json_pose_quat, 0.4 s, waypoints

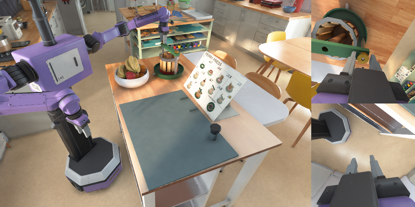R 440 -214 1033, 0 8 -100, 100 0 0, 38. L 339 763 1143, -1 0 -100, -83 55 0, 40. Base. Camera 1029 -525 1674, -40 66 -64, 86 51 -1
{"right": {"position": [0.440, -0.214, 1.033], "rotation": [0.027, -0.708, -0.706, -0.029], "gripper": 0.038}, "left": {"position": [0.339, 0.763, 1.143], "rotation": [0.004, 0.474, -0.881, 0.000], "gripper": 0.040}, "base": [0.000, 0.000, 0.000]}

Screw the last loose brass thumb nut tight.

{"right": {"position": [0.441, -0.214, 1.033]}, "left": {"position": [0.340, 0.764, 1.144], "rotation": [0.004, 0.843, -0.538, 0.000]}, "base": [0.000, 0.000, 0.001]}
